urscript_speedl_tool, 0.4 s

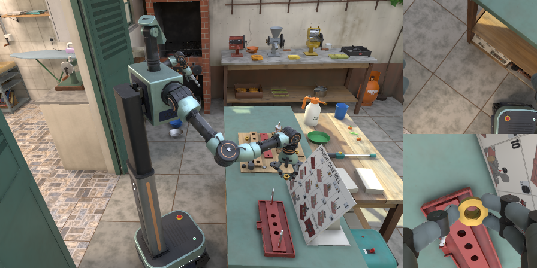R 390 923 1049, 4 100 -2, 92 -4 -38, 21, tips 0 -18 144, 12 19 146, -12 20 146. L -89 790 2007, 37 90 23, 52 0 -86, 126, tips 0 75 145, 12 -74 147, -12 -74 147. Base. Camera 1100, -2 53 85, 100 4 0

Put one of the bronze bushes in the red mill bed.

speedl(in_tool([-0.001, 0.000, 0.000, 0.00, 0.00, 0.00]), a=5) # right
rq_move(243) # right
set_thumb([0.000, 0.000, 0.000]) # right
set_index([0.000, 0.000, 0.000]) # right
set_middle([0.000, 0.000, 0.000]) # right
speedl(in_tool([-0.001, 0.001, -0.002, 0.00, 0.00, 0.00]), a=5) # left
rq_move(0) # left
set_thumb([0.000, 0.000, 0.000]) # left
set_index([0.000, 0.000, 0.000]) # left
set_middle([0.000, 0.000, 0.000]) # left
set_base([-0.140, -0.153, -0.427])
